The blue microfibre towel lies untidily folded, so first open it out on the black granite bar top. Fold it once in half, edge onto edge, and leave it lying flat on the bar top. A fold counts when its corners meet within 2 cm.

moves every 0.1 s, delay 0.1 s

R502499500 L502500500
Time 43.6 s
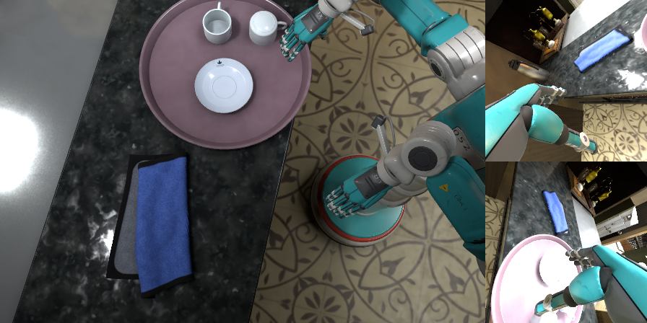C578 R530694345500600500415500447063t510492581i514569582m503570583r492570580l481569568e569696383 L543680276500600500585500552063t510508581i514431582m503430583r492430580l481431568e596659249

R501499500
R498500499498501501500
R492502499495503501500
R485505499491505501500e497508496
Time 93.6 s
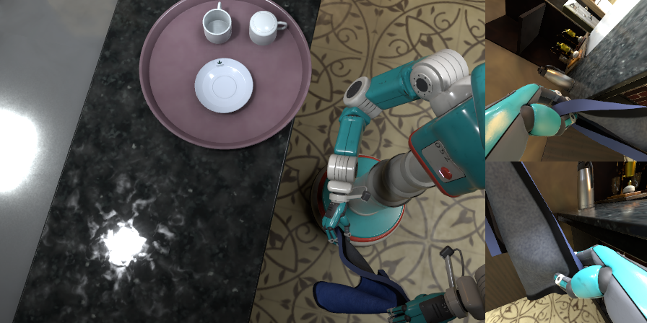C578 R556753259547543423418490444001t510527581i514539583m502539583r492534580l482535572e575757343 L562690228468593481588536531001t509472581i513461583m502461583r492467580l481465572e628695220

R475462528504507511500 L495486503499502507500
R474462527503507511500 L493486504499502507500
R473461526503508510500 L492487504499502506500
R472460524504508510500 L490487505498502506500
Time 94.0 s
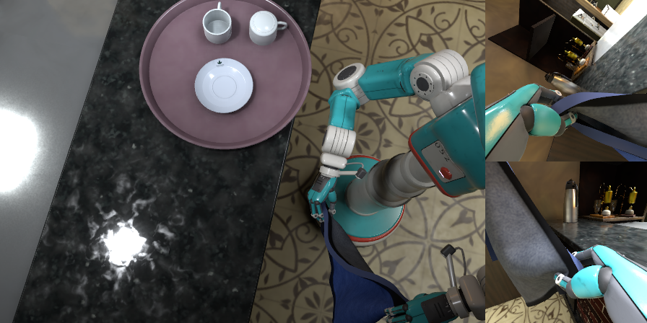C578 R544737271531553421415479452001t510527580i514539583m502539583r492533580l482535572e567751349 L559684228459589481585545529001t509472580i513460583m502460583r492467580l481465572e626694220

R472460523504507511500m501496498 L489487505498502506500
R471460522504507511500 L487488505499502506500
R471460520504508511500 L486488505499502507500e490495504
R471461519504508511500 L484489506499502507500
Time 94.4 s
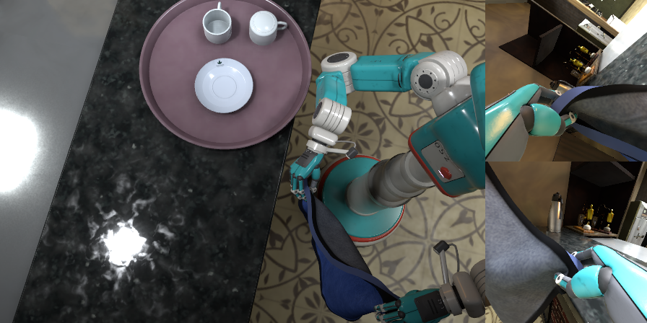C578 R531721280513562423414469460001t510528580i514539583m503539583r492533580l482535572e557742353 L553679230451585481581552526001t509472580i513460583m502460583r492467580l481465572e622693221

R470462518504508511500 L484489506499502506500
R470463516504508511500 L482490506499502506500
R470464515504507511500 L481491506498502506500
R470465514504507511500 L480492507498502506500i500509497
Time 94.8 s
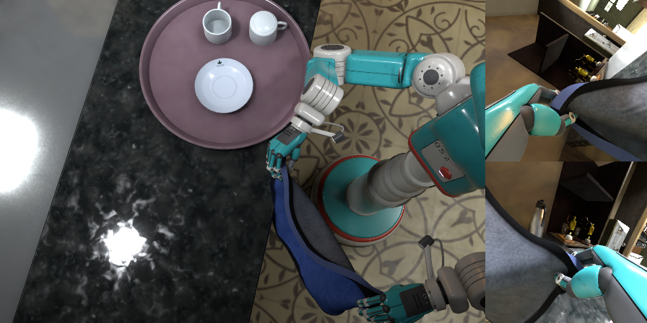C578 R517705287494567426416457468001t510528580i514539583m503539583r492533580l482535572e550730353 L545675233443580481577560522001t509471580i513460583m502460583r492467580l481465572e617691224

R470466513504508511500 L480492507499502507500
R471467512504508511500 L479492507499502507500
R471469512504508511500 L479493507499502506500
R471471511504508511500 L479493507499502506500
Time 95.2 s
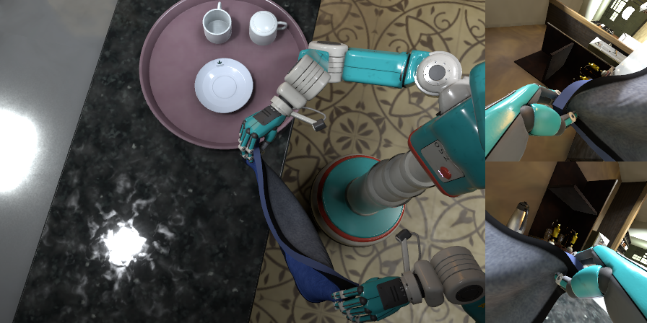C578 R504691293476569432420446474001t510528580i514539583m503539583r492533580l482535572e545720350 L535671235436574481572567519001t510471580i514460583m502460583r492467580l481465572e611690227

R472473510504508511500 L479494507499502507500
R474475509504508511500 L479495506499502507500
R475477509504508511500 L480496506499502506500
R476478508504507511500 L481496506499502506500
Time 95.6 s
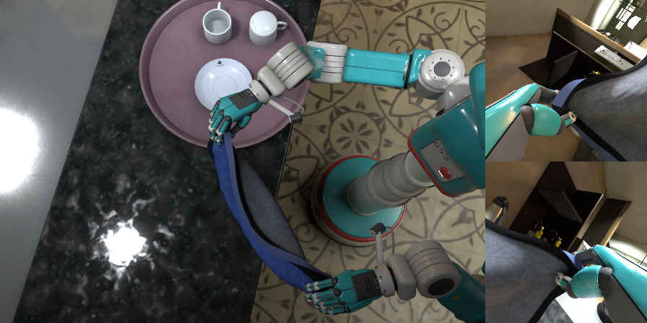C578 R490680298457568440427435479001t510528580i514539583m503539583r492533580l482535572e543711346 L525669238429568482566574516001t510471580i514460583m502460583r492467580l481465572e604690231

R477480507504507511500 L482497506499502507500
R479483507504508511500 L483498505499501507500
R481486507504508511500 L485498505499501506500
R483488506504508511500 L487498505498502506500
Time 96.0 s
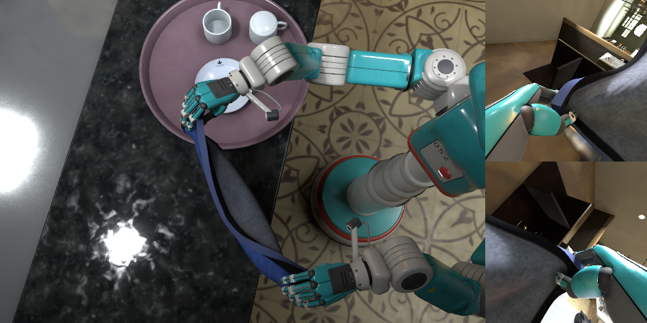C578 R479672301441563450435426482001t510528580i514539583m503539583r492533580l482535572e542704342 L516668241422561483559580513001t510471580i514460583m502460583r492467580l481465572e598691236

R485489506505508511500 L489499504498502507500
R488492505505508511500 L491500503499502507500
R491494504504507511500 L493501502499502506500
R494497504504507511500 L496502502499502506500
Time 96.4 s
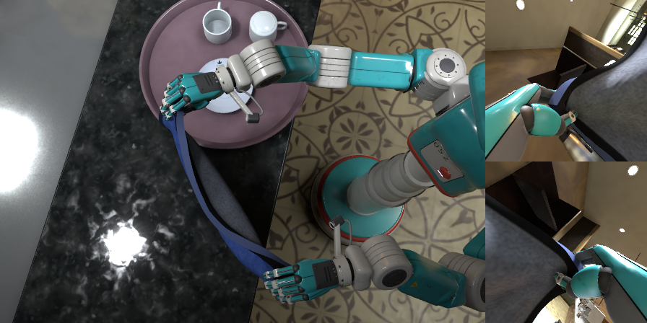C578 R472668304427556461446417484001t510528580i514539583m503539583r492533580l482535572e542700339 L510667242417553484552585510001t510471580i514460583m502460583r492467580l481465572e595692240

R497499504504508511500 L499502502499502506500
R500500502502505508500
R502499500501502504500 L503500500500501502500t502491497
L503500500
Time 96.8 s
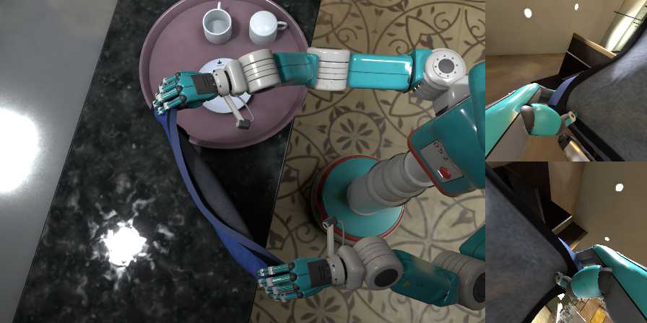C578 R469668305417547470456412484001t510528580i514539583m503539583r492533580l482535572e542702339 L508668243413547485547588508001t510471580i514460583m502460583r492467580l481465572e593694240

hold
Ll500501500
hold
R504500500 L504500500
